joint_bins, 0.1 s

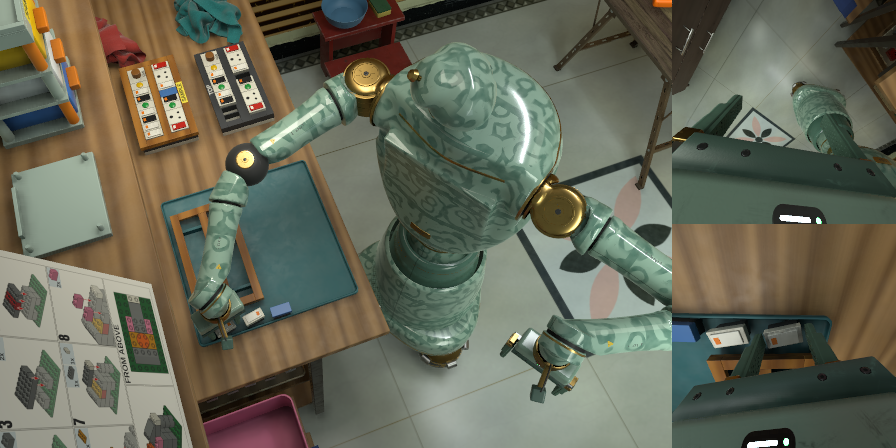R joints 92 22 -104 53 -111 85 -68, 630 -222 798, 0 -2 -100, 96 -27 1, 56. L joints 63 93 -43 135 138 -118 83, 329 379 987, 0 0 -100, 0 -100 0, 110. Torso joints 271. Base. Camera 823 264 2214, -36 -29 -89, -64 77 1

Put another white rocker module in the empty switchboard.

128 128 128 128 128 128 128 85 128 128 128 128 128 128 128 255 128 128 128 128
